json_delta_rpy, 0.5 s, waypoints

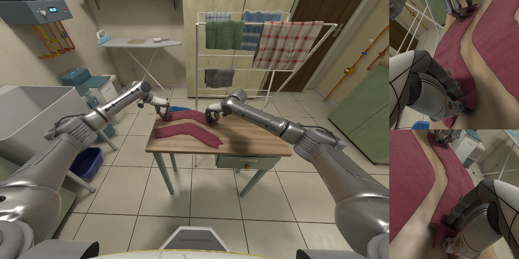R 724 -84 836, 1 1 -100, 61 79 2, 23, tips 15 30 134, 25 69 135, 6 70 135, -11 66 131. L 762 211 837, 1 -2 -100, -35 94 -3, 4, tips 17 -40 135, 25 -60 136, 6 -60 136, -11 -59 131. Base. Camera 136 2 1385, 69 2 -73, 3 -100 0

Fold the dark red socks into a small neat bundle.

{"right": {"position": {"x": 5.8, "y": 6.2, "z": -2.0}, "rotation": {"roll": 0.3, "pitch": 0.0, "yaw": 0.5}, "grip": 0.07, "thumb": {"thumb_x": 1.7, "thumb_y": 9.5, "thumb_z": 0.1}, "index": {"index_x": -0.1, "index_y": -8.3, "index_z": 0.3}, "middle": {"middle_x": 0.0, "middle_y": -8.3, "middle_z": 0.5}, "ring": {"ring_x": 0.0, "ring_y": -10.3, "ring_z": 0.1}}, "left": {"position": {"x": 2.2, "y": -5.9, "z": -2.0}, "rotation": {"roll": 0.2, "pitch": 0.5, "yaw": 0.0}, "grip": 0.00, "thumb": {"thumb_x": 3.0, "thumb_y": -23.8, "thumb_z": -7.6}, "index": {"index_x": -1.9, "index_y": 14.7, "index_z": -4.2}, "middle": {"middle_x": -0.3, "middle_y": 9.7, "middle_z": -3.0}, "ring": {"ring_x": 0.0, "ring_y": 6.6, "ring_z": 0.0}}, "base": {"forward": 0.0, "left": -0.2, "turn_left": 0.0}}
